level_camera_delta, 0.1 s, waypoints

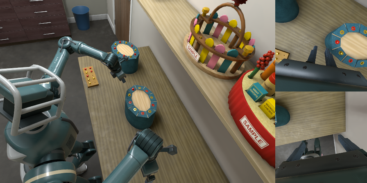R 65 667 182, 0 100 0, 33 0 -94, 110. L -35 860 764, 29 94 18, 52 0 -85, 26. Base. Camera 1080, 6 79 61, 100 -7 0

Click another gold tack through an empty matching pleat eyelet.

R500500500 L408511544500491500500 B500501500
